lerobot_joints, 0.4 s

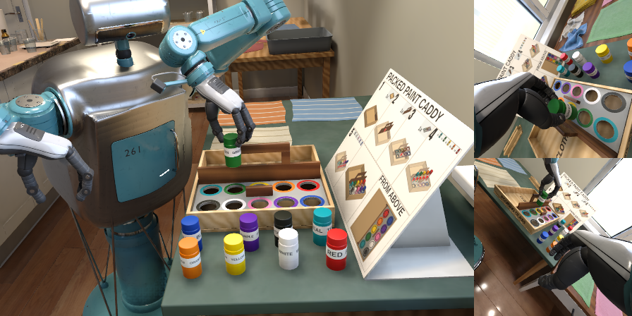R joints 91 85 -41 116 120 -86 -16, 424 -324 192, -6 4 -100, 57 82 0, 49, tips 15 15 124, 21 79 125, 4 79 126. L joints 142 13 -95 114 90 -99 108, 466 36 173, -3 13 -99, -97 -23 0, 29, tips 15 -24 124, 21 -68 125, 4 -68 125. Torso joints 138. Base. Camera 1073 -535 518, -65 63 -42, 72 69 -7
{"right_j1.pos": 90.8, "right_j2.pos": 84.6, "right_j3.pos": -40.8, "right_j4.pos": 116.1, "right_j5.pos": 119.7, "right_j6.pos": -85.9, "right_j7.pos": -15.6, "right_grip.pos": 51, "right_thumb_x.pos": 14.9, "right_thumb_y.pos": 14.6, "right_thumb_z.pos": 124.4, "right_index_x.pos": 20.9, "right_index_y.pos": 78.8, "right_index_z.pos": 125.5, "right_middle_x.pos": 3.9, "right_middle_y.pos": 79.1, "right_middle_z.pos": 125.7, "left_j1.pos": 142.4, "left_j2.pos": 12.5, "left_j3.pos": -95.4, "left_j4.pos": 113.8, "left_j5.pos": 90.5, "left_j6.pos": -99.0, "left_j7.pos": 107.6, "left_grip.pos": 30, "left_thumb_x.pos": 14.7, "left_thumb_y.pos": -23.8, "left_thumb_z.pos": 124.2, "left_index_x.pos": 20.7, "left_index_y.pos": -68.2, "left_index_z.pos": 124.9, "left_middle_x.pos": 3.9, "left_middle_y.pos": -68.0, "left_middle_z.pos": 124.9, "t1.pos": 138.2, "forward.pos": 0.0, "left.pos": 0.0, "turn_left.pos": 0.0}

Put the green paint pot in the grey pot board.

{"right_j1.pos": 91.0, "right_j2.pos": 84.5, "right_j3.pos": -40.6, "right_j4.pos": 116.1, "right_j5.pos": 119.9, "right_j6.pos": -86.1, "right_j7.pos": -15.5, "right_grip.pos": 51, "right_thumb_x.pos": 15.2, "right_thumb_y.pos": 14.8, "right_thumb_z.pos": 124.3, "right_index_x.pos": 20.8, "right_index_y.pos": 78.7, "right_index_z.pos": 125.5, "right_middle_x.pos": 3.9, "right_middle_y.pos": 78.8, "right_middle_z.pos": 125.7, "left_j1.pos": 140.7, "left_j2.pos": 8.5, "left_j3.pos": -100.4, "left_j4.pos": 113.4, "left_j5.pos": 91.6, "left_j6.pos": -100.2, "left_j7.pos": 120.5, "left_grip.pos": 15, "left_thumb_x.pos": 15.4, "left_thumb_y.pos": -37.8, "left_thumb_z.pos": 121.2, "left_index_x.pos": 20.8, "left_index_y.pos": -59.5, "left_index_z.pos": 122.8, "left_middle_x.pos": 4.2, "left_middle_y.pos": -63.4, "left_middle_z.pos": 123.2, "t1.pos": 137.4, "forward.pos": 0.0, "left.pos": 0.0, "turn_left.pos": 0.0}
